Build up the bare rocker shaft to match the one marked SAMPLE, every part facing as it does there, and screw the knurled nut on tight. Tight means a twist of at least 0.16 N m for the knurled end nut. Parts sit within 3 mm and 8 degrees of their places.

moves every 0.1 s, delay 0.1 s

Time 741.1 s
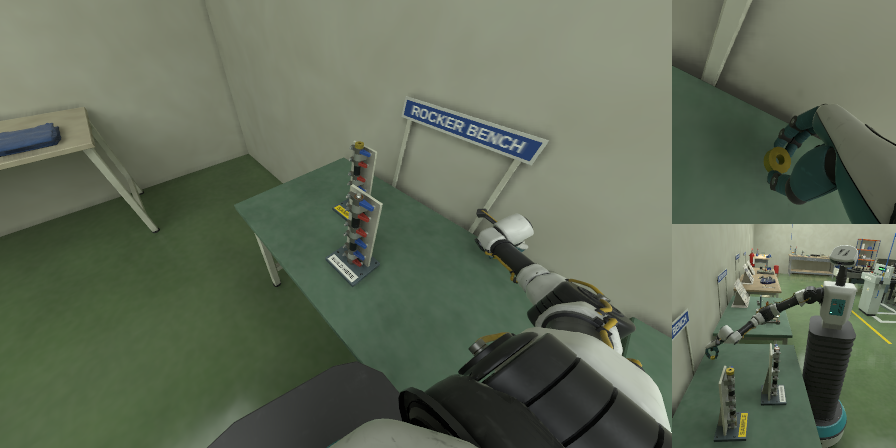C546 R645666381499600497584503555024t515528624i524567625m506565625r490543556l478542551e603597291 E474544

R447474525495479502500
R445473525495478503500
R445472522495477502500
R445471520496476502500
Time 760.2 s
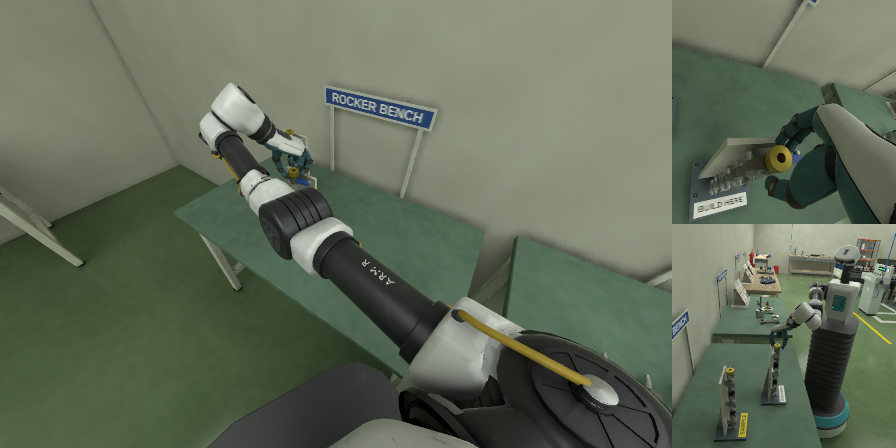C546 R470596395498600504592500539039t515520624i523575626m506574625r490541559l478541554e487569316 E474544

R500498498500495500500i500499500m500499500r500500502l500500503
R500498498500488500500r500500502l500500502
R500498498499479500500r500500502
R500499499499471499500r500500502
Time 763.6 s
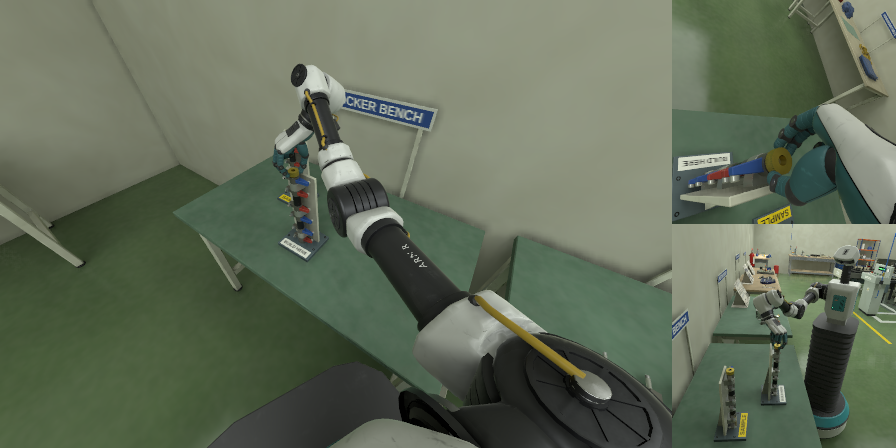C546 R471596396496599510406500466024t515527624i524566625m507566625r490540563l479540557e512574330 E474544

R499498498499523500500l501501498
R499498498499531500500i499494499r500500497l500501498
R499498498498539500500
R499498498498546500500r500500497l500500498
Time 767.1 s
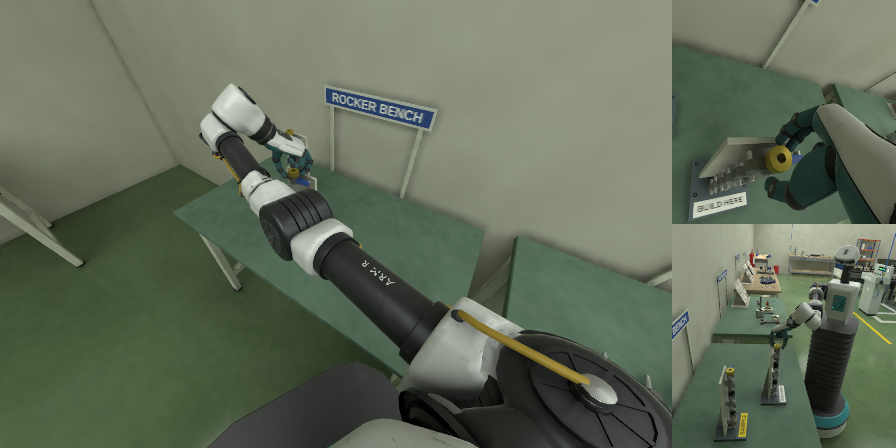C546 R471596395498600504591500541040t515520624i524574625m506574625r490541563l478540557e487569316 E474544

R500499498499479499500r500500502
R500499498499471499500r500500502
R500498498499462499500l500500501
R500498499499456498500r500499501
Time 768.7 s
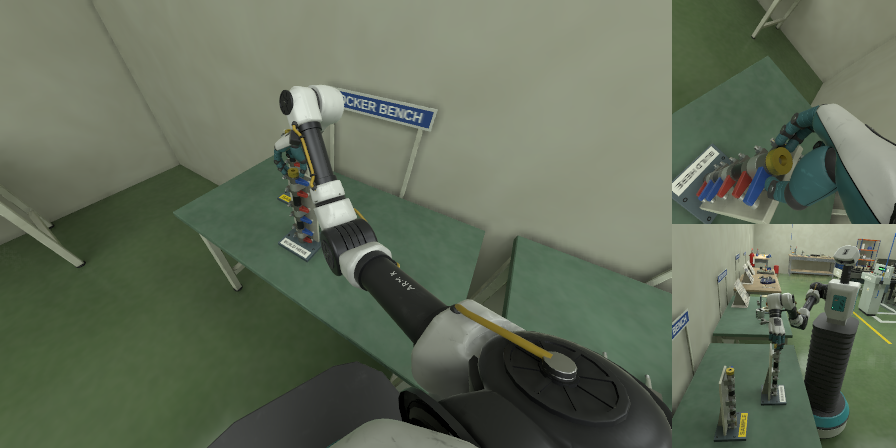C546 R471596396503600508405500530039t515519624i524574625m506573625r490540566l479539560e509592323 E474544

R500498498501458500500
R501498498501466500500
R500498498501476500500
R500498498500485501500t500504501i500495500m500495500
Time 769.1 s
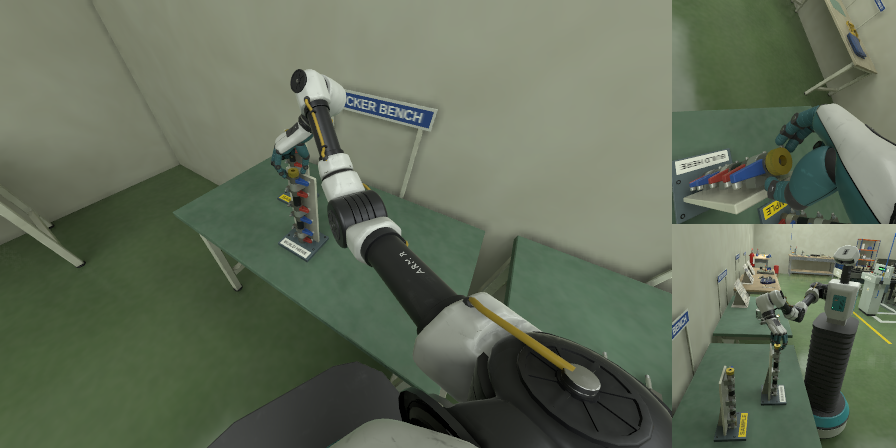C546 R471596396498599510403500475039t515519624i524574625m506573625r490540566l479539560e512579329 E474544

R500498498500492500500
Rt500504500i500495500m500495500
Rt500505500i500495500m500495500
Rt500505500i500495500m500495500
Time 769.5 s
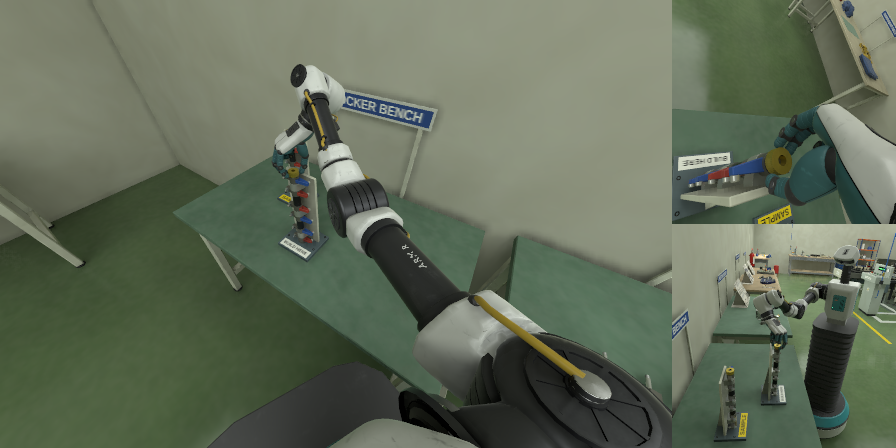C546 R471596396496599510406500465029t515524624i524568625m506567626r490540566l479539560e512573330 E474544

Rt500504500i500498500m500495500
Rt500504499i499498499m500498499
Rt501513496i499494498m500495497r500501498l500500498
Rt502520494i499490497m500491496r500500497
Rt502521493i499490497m500490496r500500497l501500497
R500498498500501500500i498489497m500489496r500500497
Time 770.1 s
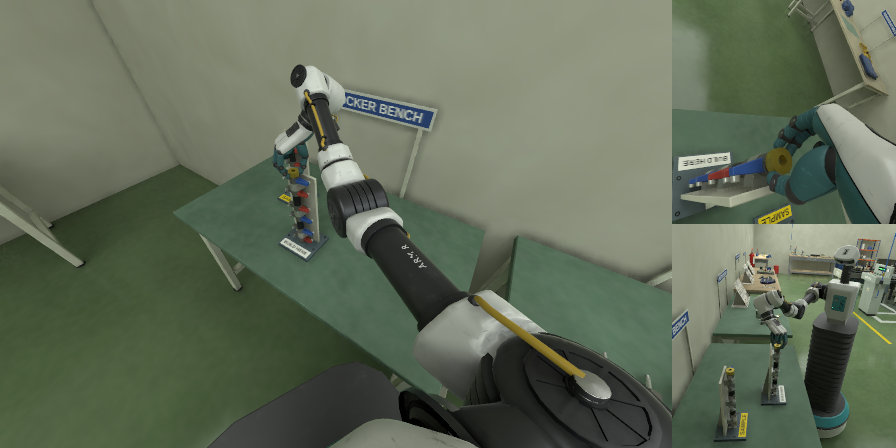C546 R471596396497599510406500466024t515527624i524566625m506565625r490540564l479539558e512573330 E474544

R499498498500506500500r500500497l501501497
R499498498500513500500r500500497
R499498498500523500500r500500497l500500498
R500498498499531500500t502521494r500500497l500500498
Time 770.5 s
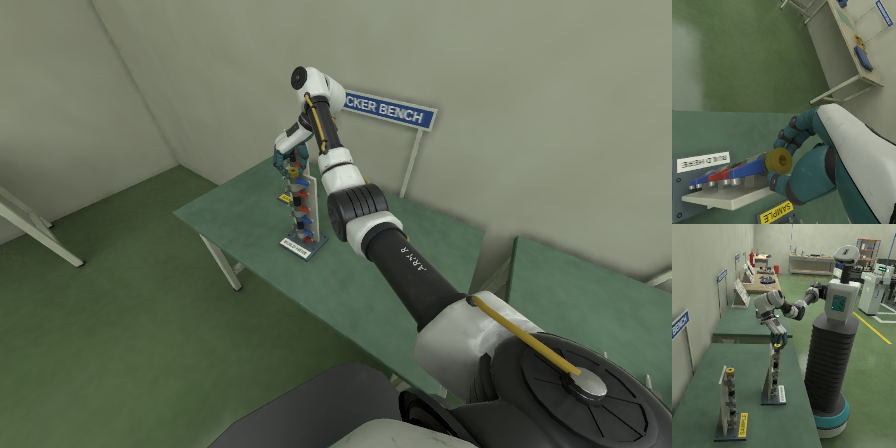C546 R471596396497599510403500474024t515527624i524566625m506565625r490540561l479540555e512577330 E474544

R499498498498540500500
R499498498498546500500
R500498498498548501500r500501498l500501498
R500498498498548501500
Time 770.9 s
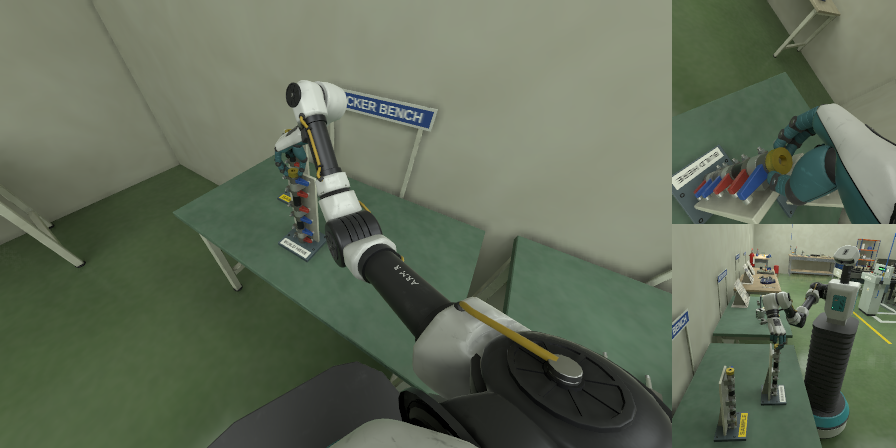C546 R471596396502600507407500536024t515527624i524566625m506565625r490540558l479540553e509593322 E474544

R500498498498548501500
R500498498498549501500r499501499l500501499
R500498498499549501500
R500498498499549501500
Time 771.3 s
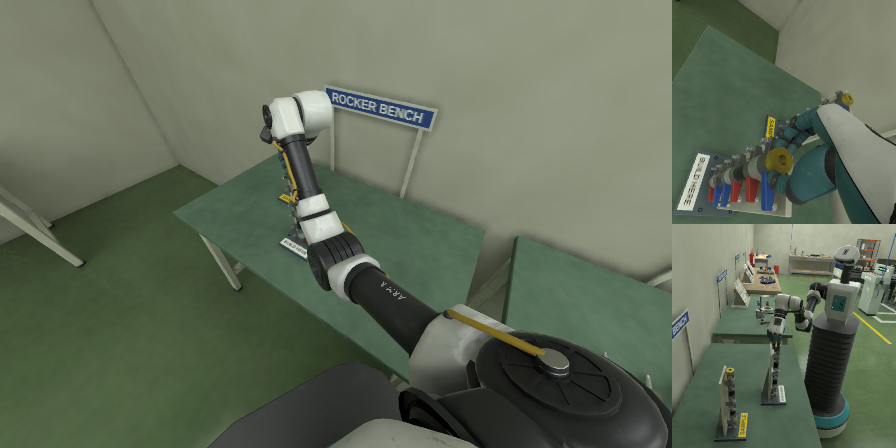C546 R471596396502600502451499587023t515527624i524566625m506566625r490541556l478541551e499597314 E474544

R500498497499549501500t502520494r500502499
R499498497500548501500
R499498497500549501500
R499498497500549501500
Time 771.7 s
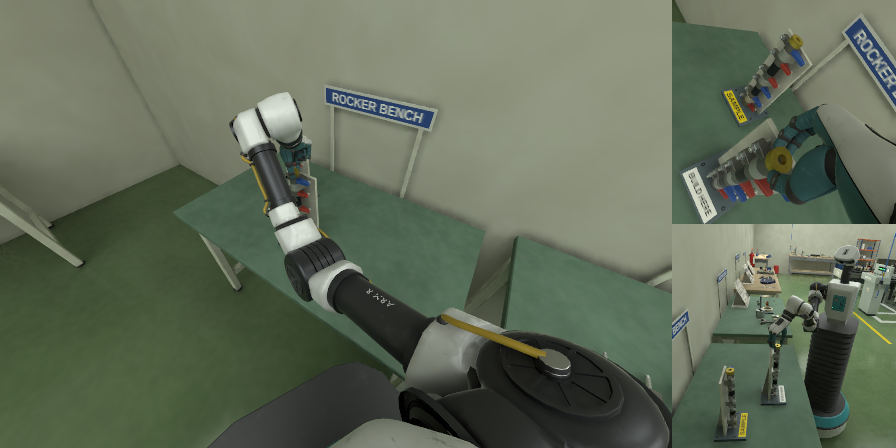C546 R471596395500600500518500598023t515528624i524567625m506566625r490543556l478541551e491592310 E474544

R499498497500548501500
R499498497501546501500
R499498497501540501500
R499498497501532501500
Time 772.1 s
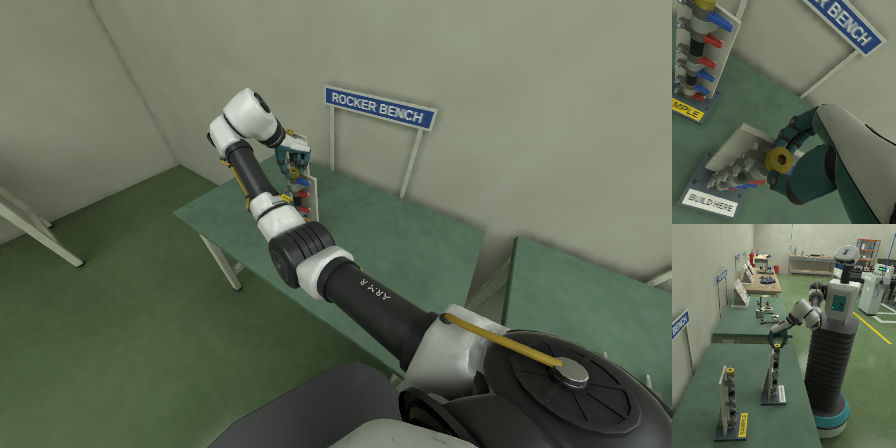C546 R471596395498600502570500571023t515527624i524567625m506565625r490543556l478541551e488583313 E474544

R499498497500522500500
R499498497500514500500
R499498497500507500500
hold
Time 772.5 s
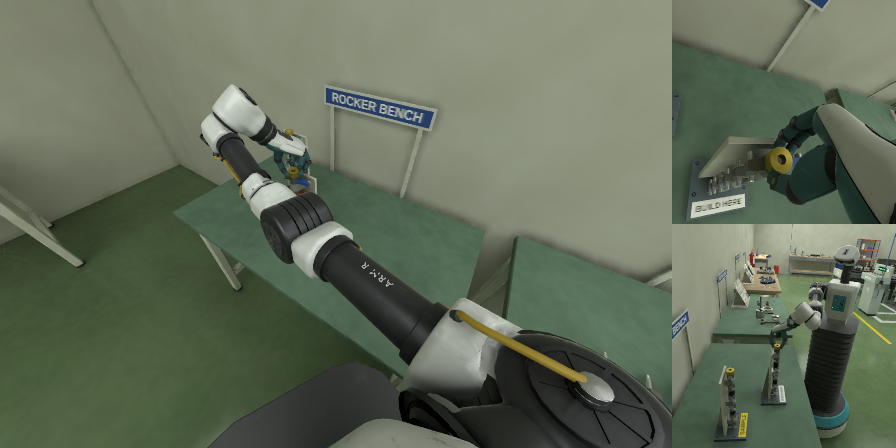C546 R471596395499600503591500542023t516527624i524567625m506565625r490543556l478541551e487570316 E474544

hold
Rt501515496i499491498m500492497
Rt500505499i500497499m500497499
Rt500499500i500501500m500501500
Rt500497500i499503500m500503500
Rt500495500i499505500m500505500
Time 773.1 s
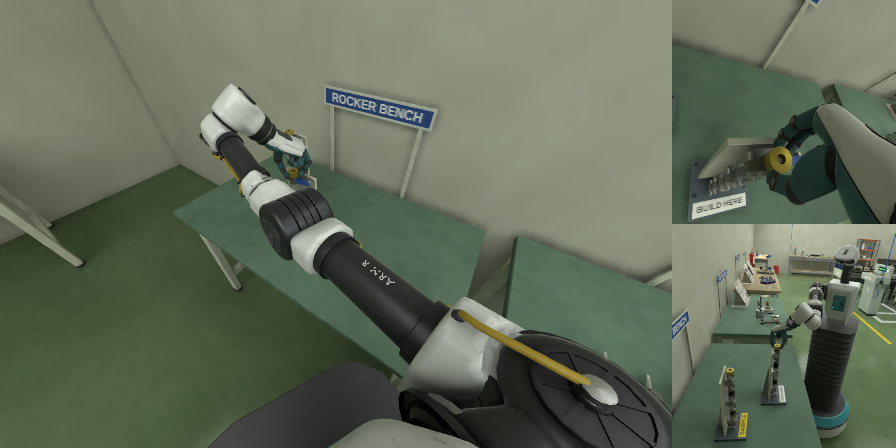C546 R471596395499600503591500540028t516526624i524569626m506568625r490543556l478541551e487569316 E474544

Rt499493500i499506500m500507500r500498504l500499504
Rt499495500i500506500r500499503l500499503
Ri500502500m500503500r500498507l501498506
R501498499500499500500i500499500r500499504l500499503
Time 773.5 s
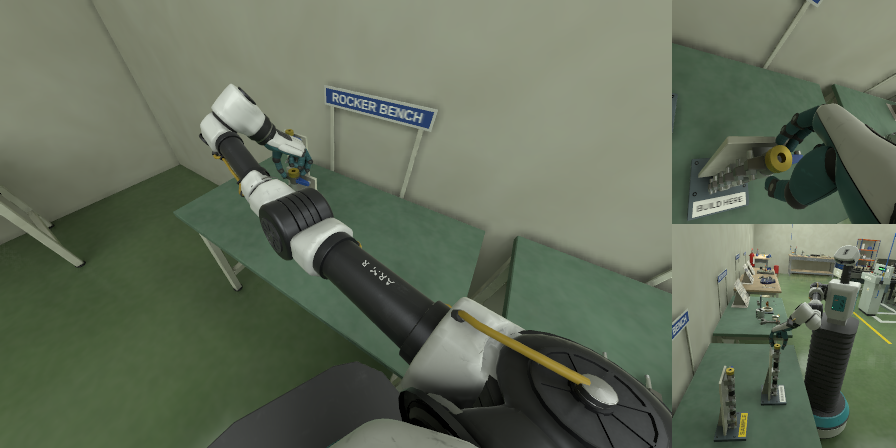C546 R470596395499600503591500541040t515520624i523576626m506574625r490541560l478540554e487569316 E474544

R501498499500495500500l500500503
R500498498500489500500r500500502l500500502
R499499498499479500500r500500502
R500499498499471499500r500500502l501500502
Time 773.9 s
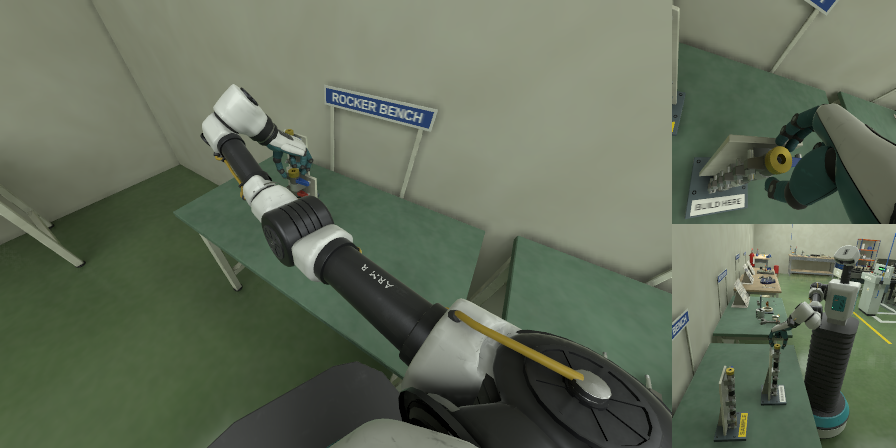C546 R471596395498600503586500550040t515519624i523574626m506574625r490541563l478539558e487573315 E474544

R501499499499462498500r500500502
R500498498499456498500
R500498499499452498500
R500498499500452498500
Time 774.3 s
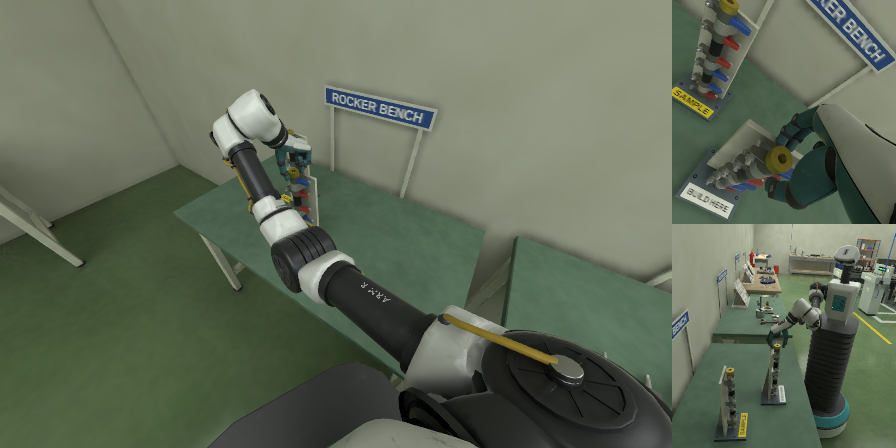C546 R471596395499600500546500589039t515519624i523574626m506574625r490541565l479540559e489587312 E474544

R500499499500452498500l500499500
R500498499500452497500
R500498499501452497500
R500498498501451498500
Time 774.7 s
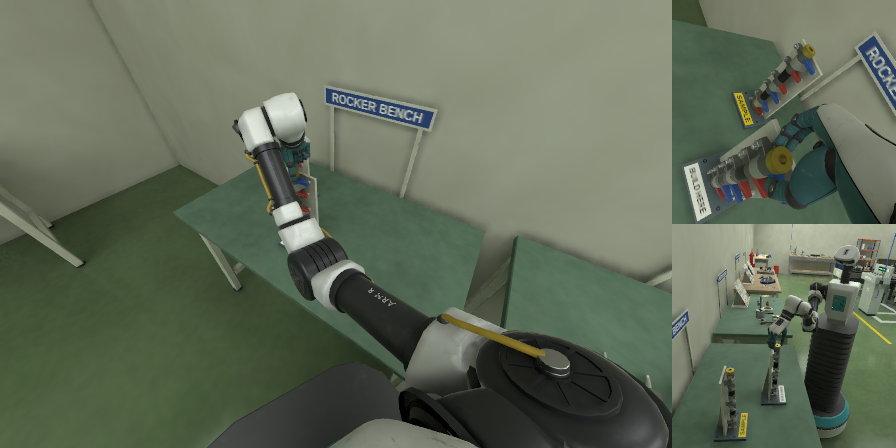C546 R471596396503600501470500595039t515519624i523574626m506574625r490541566l479539559e497596313 E474544

R500498498501451499500
R500498499501452499500
R500498499501452499500
R500498498502452499500
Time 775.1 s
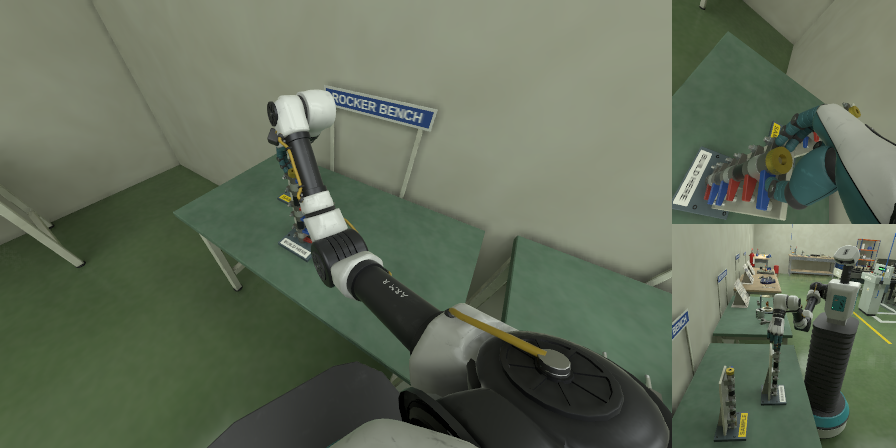C546 R471596396503600506416500554039t515519624i523574626m506574625r490541566l479539559e507594321 E474544

R500498498502453499500
R500499498501454499500
R500498498501458500500
R500498498501466501500
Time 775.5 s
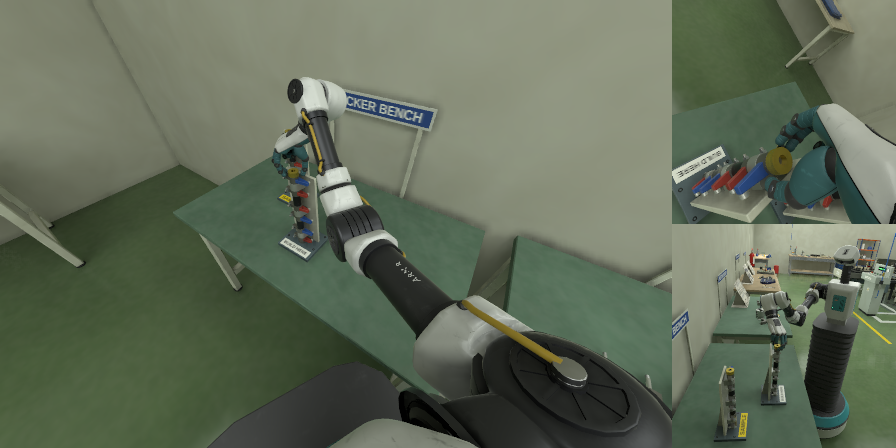C546 R470596396500600510400500492039t515519624i523574626m506574625r490541566l479539559e512583328 E474544

R500498498501476501500
R500498498501485500500t500505500i500494500m500495500
R500498498500492500500
Ri500494500m500495500
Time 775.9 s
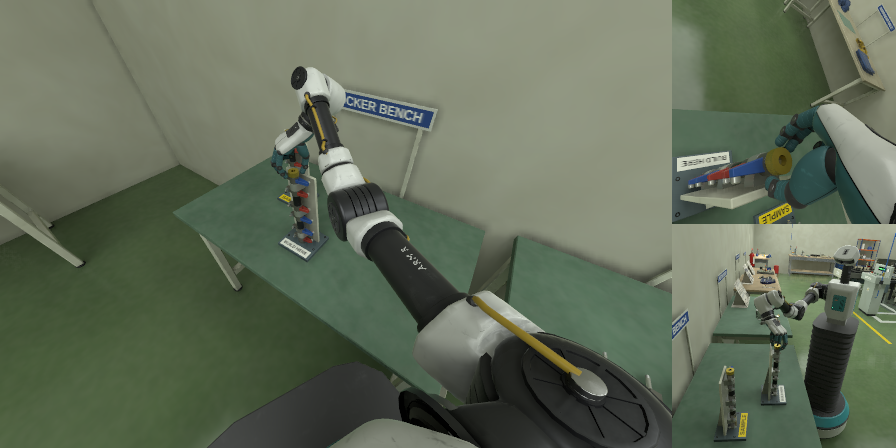C546 R471596396496599510406500467035t515522624i523571626m506572625r490541566l479539559e512575330 E474544

Rt500504500i500494500m500495500
Ri500494500m500495500
Rt500499500i500499499m500495500
Rm500497500
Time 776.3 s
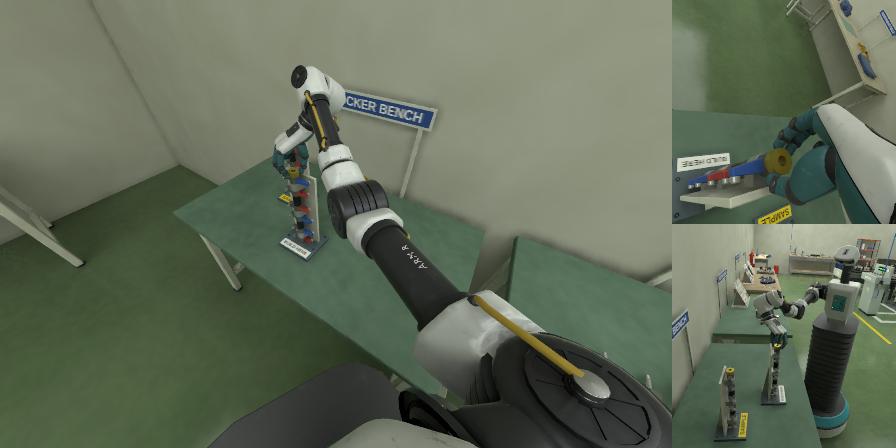C546 R470596396496599510406499466027t515524624i524567626m506566626r490541566l479539559e512574330 E474544

Rt501509498i499493498m500497498
Rt501517496i499489498m500493497r500500497l501501498
Ri499489498
R501498498500501500500r500500497l501500497
R500498498500506500500r500500497l500500498
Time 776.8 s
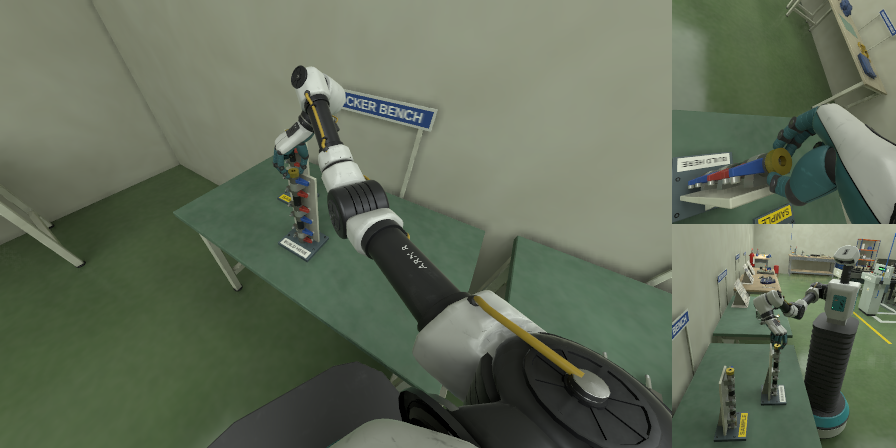C546 R470596396496599510406499466024t515526624i524565626m506565625r490541563l479539558e512574330 E474544

R500498498500513499500t502515496i498489497m499493497l500500498
R500498498500522499500t503517496i498488497m499491497r500500497l500500498
R500498499499531500500r500500497l500501498
R500498499498540500500t503518495i498488496l500501498
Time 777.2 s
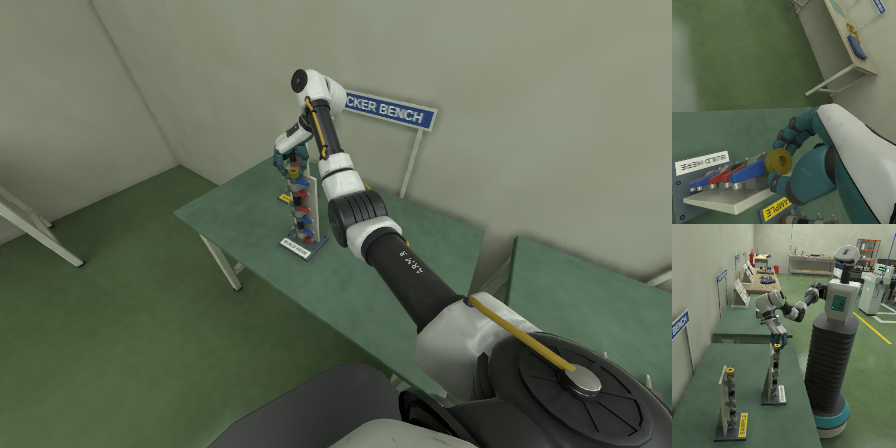C546 R471596396498600510401500483024t514526624i524565626m506565625r490540560l479539555e513580329 E474544

R500498498498545500500t503520494i498486496m500490496r500501497l500501498
R500498498498548500500l500501498
R500498498498548501500
R500498498499549501500i497486495r499501499l500501499
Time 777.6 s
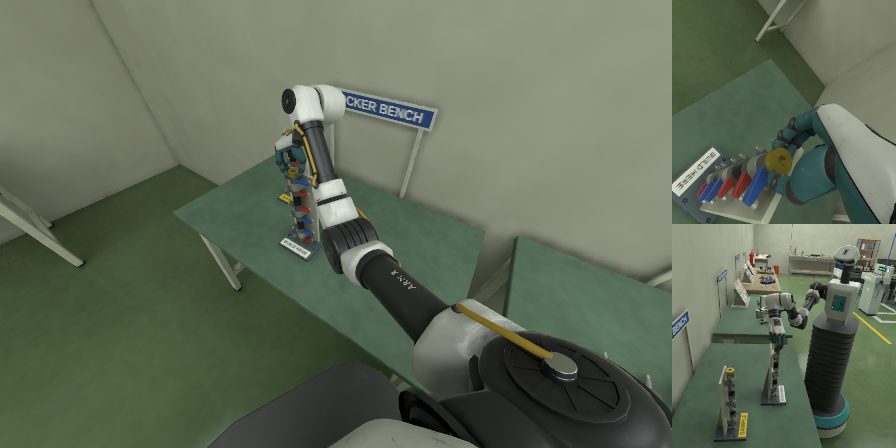C546 R471596396502600506410500543023t515527624i525565626m506565625r490541557l478541552e509593322 E474544

R500498497499548501500
R500498497499549501500
R500498497499549501500
R500498497499549501500
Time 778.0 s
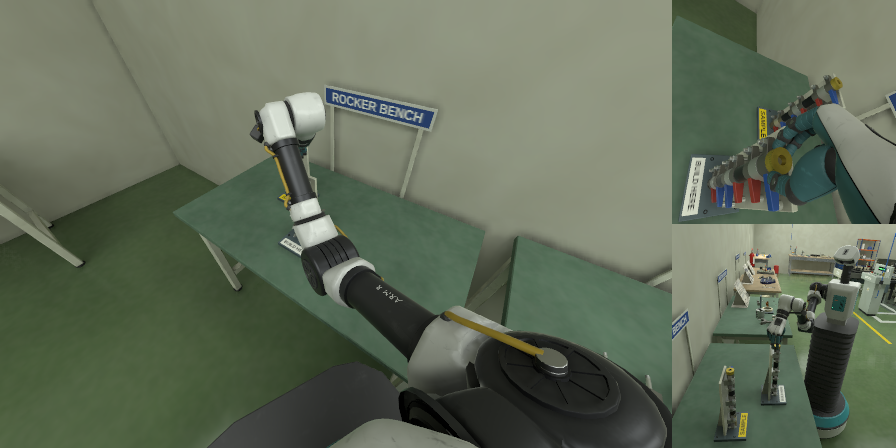C546 R471596396502600502459499591023t515527624i525565626m506565625r490542556l478542551e499597314 E474544

R499498497499547501500
R499498497500548501500
R499498496500548501500
R499498496500548501500
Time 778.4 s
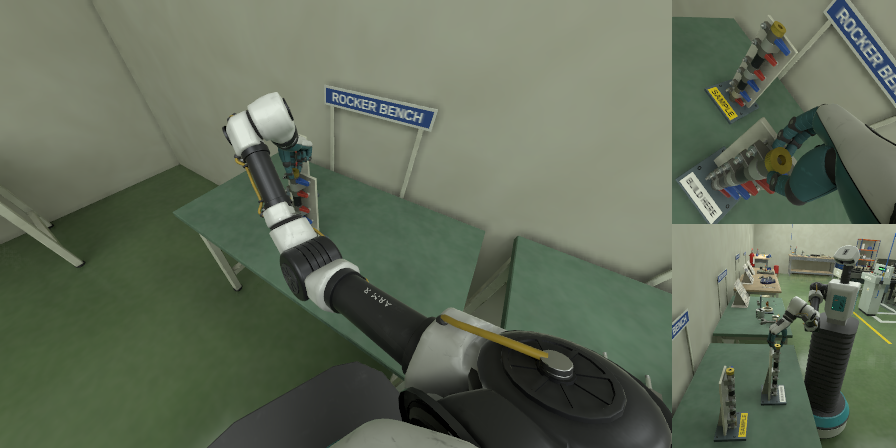C546 R471597396499600501535500594023t516527624i525566626m506565625r490542556l478542551e490590311 E474544

R498498497501546501500
R498497497501540501500
R498497497501532501500
R498498497500522501500
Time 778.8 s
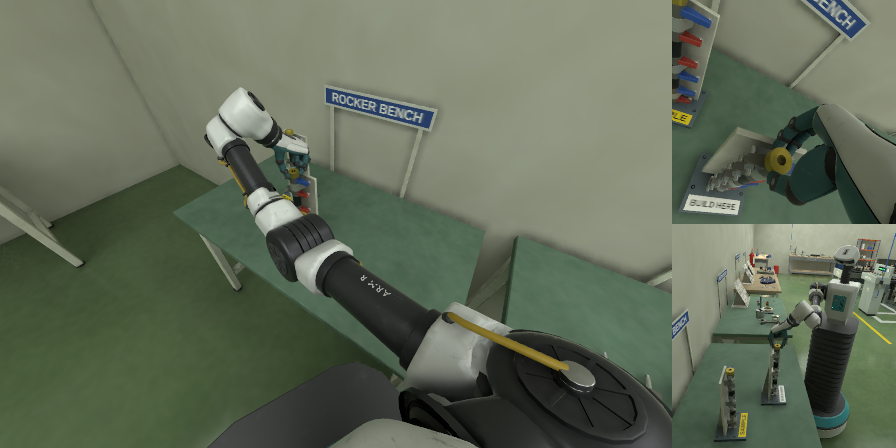C546 R471597396499600502579500561023t516527624i524565626m506565625r490542556l478542551e488579314 E474544

R498497497500514500500i497485495m500491497r500501499
hold
R499497497500502500500
hold
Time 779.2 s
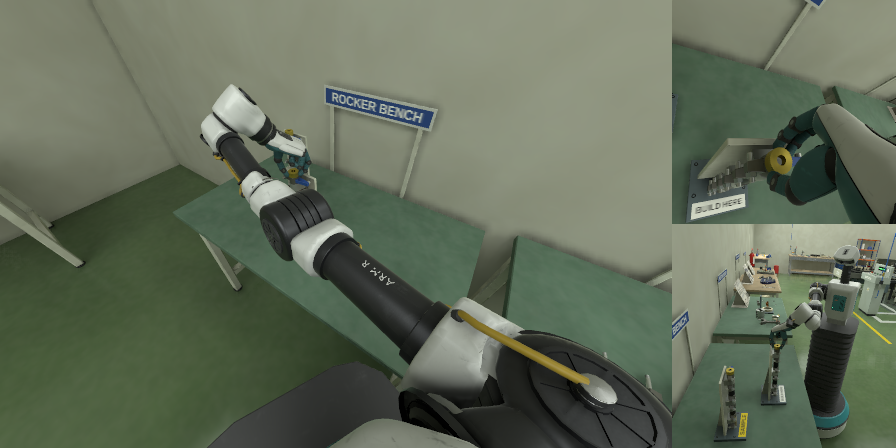C546 R471597395499600503591499541023t515527624i524565626m506565625r490543556l478542551e487569316 E474544

hold
Rt501515496i498489497m500494498
Rt500505499i499496499m500498499
Rt500499500i500501500m500501500
Rt500497500i500503500m500503500
Rt500495500i500504500m500505500
Rt500493500i499508499m500508500r500500503l501498502
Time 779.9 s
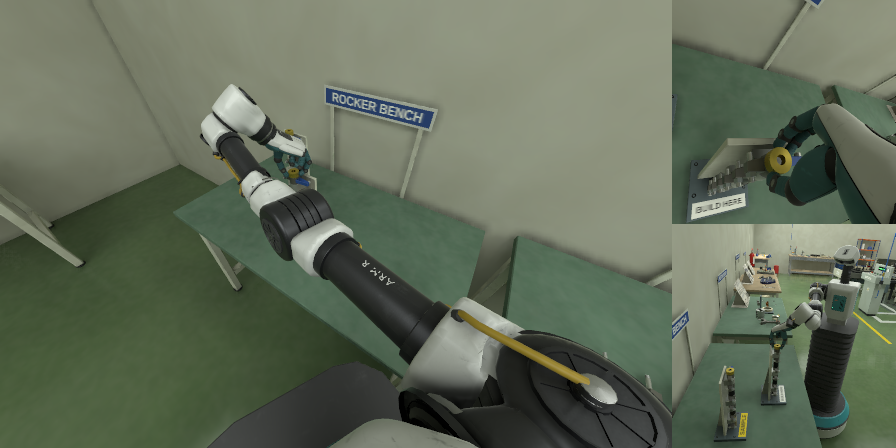C546 R471596395499600503591500541028t515525624i524568626m506567625r490543556l478542551e487570316 E474544

Rt500496500r500499503l500499503
Ri500503499m500503500r500498507l501498506
R500499499500499500500r500499503
R500499498500495500500r500500502l500500503
